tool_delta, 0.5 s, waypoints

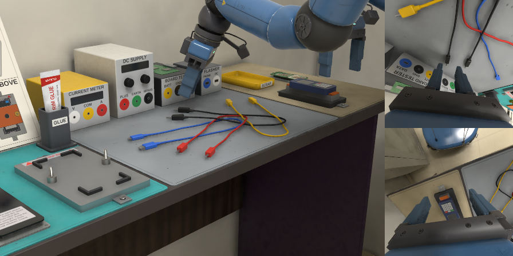R 351 299 1272, 0 100 0, -83 0 -56, 94. L -13 341 1238, -35 93 7, -23 -1 -97, 31. Base. Camera 400, 0 33 94, 100 0 0

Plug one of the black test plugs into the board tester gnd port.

R501501499 L512495539501500499500 B500500500
